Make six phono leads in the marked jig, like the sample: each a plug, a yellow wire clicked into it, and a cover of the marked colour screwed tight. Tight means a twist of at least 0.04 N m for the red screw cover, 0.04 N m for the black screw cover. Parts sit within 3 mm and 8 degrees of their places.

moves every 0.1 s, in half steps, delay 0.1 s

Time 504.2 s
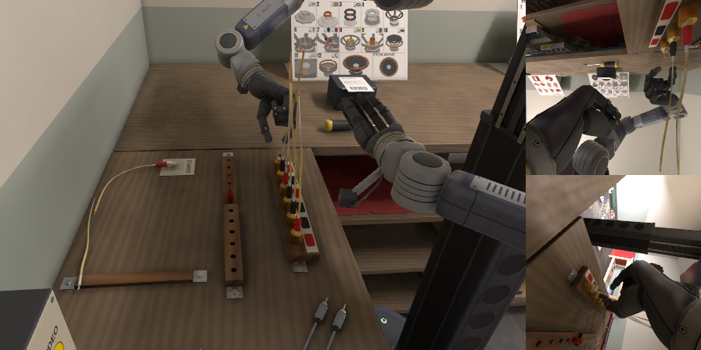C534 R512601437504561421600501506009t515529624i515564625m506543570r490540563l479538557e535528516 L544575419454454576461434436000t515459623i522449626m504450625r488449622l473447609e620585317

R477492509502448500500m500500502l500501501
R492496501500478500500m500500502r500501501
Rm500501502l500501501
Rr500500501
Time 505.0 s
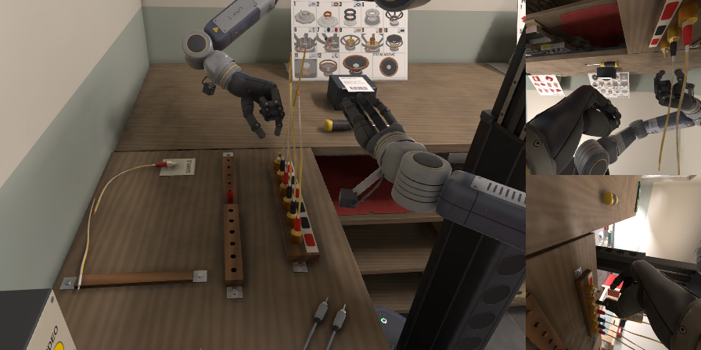C534 R508600439528561426594500535010t515529624i515565625m507543574r490540566l479539559e520527505 L544575418454454576461434436000t515459623i522449626m504450625r488449622l473447609e620585317

Rt500471501i500531500
Rt500466498i500533497
Rt500474496i501522496
Rt500486497
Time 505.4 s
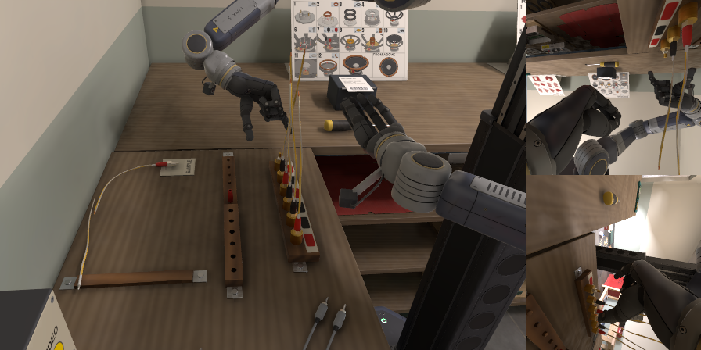C534 R508600439528561426594500535060t515497625i515600625m506544574r490540566l479539559e520527505 L544575418454454576461434436000t515459623i522449626m504450625r488449622l473447609e620585317

hold
Ri500501500
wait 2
R501500496500494500500t500514502i500485502
R503502492498488498500t500517500i499482498
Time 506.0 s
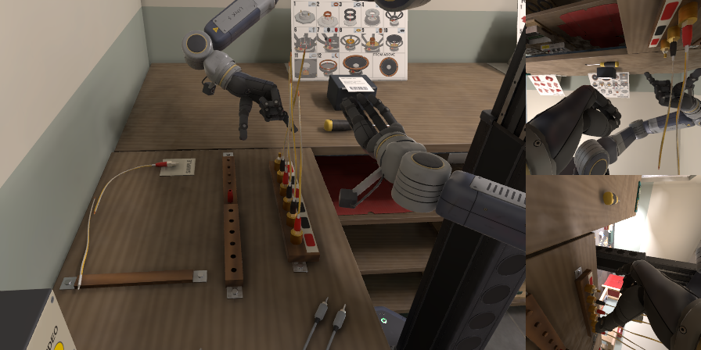C534 R508600439528561426593500536071t515489623i515605624m506544574r490540566l479539559e520527505 L544575418454454576461434436000t515459623i522449626m504450625r488449622l473447609e620585317

R502504488498486498500t500515497i500485495
R502504488498484498500t500510490i500488484
R502506484498482498500t501511484i501489485
R504508481498482498500t501510486i501490490
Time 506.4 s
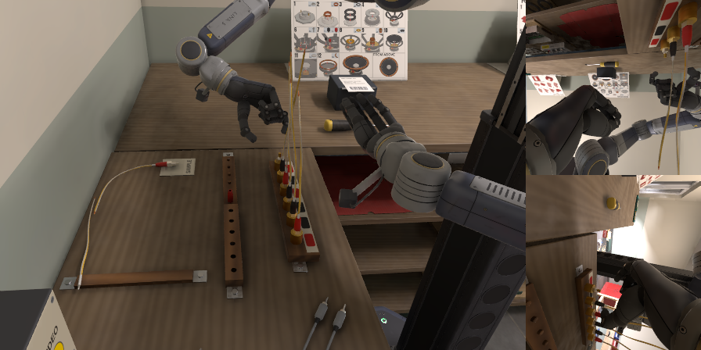C534 R509601437538559429589500546038t515509618i515580614m506544574r490540566l479539559e516529501 L544575418454454576461434436000t515459623i522449626m504450625r488449622l473447609e620585317

R503508479496482499500t501512492i502490497
R501508480496482497500t501511497i502488500
R503508477498482496500t501512499i501490500
R503508477498482498500i500495500
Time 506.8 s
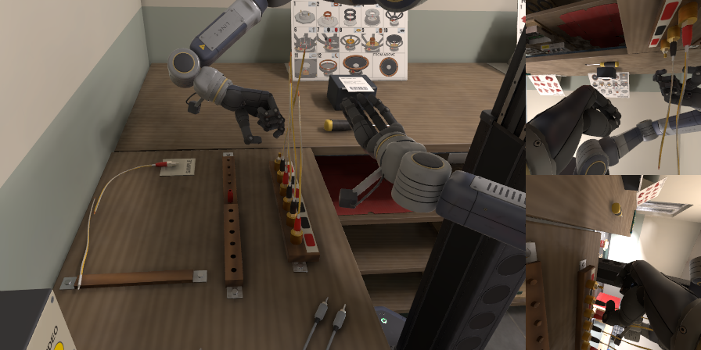C534 R509603432549556433581499558016t517524606i518567608m506544574r490540566l479539559e510532495 L544575418454454576461434436000t515459623i522449626m504450625r488449622l473447609e620585317

R503508477496482499500i500498500
R503508477496482497500t500501501
R501508480498482498500t500496500i501496499m500500499r500500499l500500499
R502508482498482498500t500499500i500499500m500500501r500501500l501500500
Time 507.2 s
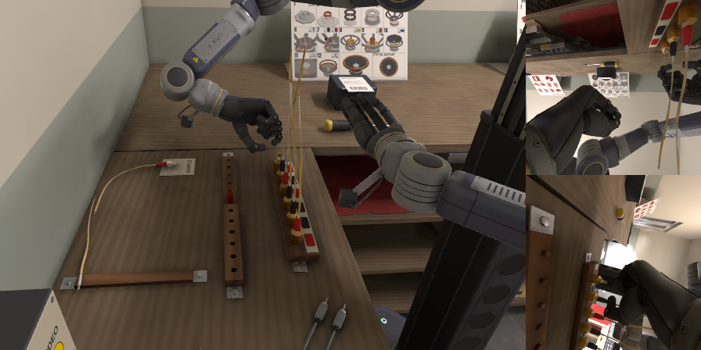C534 R510605428559553439572499569009t517530607i518563608m506543574r490540566l479539559e505535487 L544575418454454576461434436000t515459623i522449626m504450625r488449622l473447609e620585317

R504508483498484498500t500501499i500499499m500500501r500500499
R504506485498484498500t500505499i500497499m500500498r500500498l500501499
R503504490496486499500t501500500i499500500m499500500r499500500l500500501
R501502492496486499500t501501501i500501501m500500501r500500501l500500501
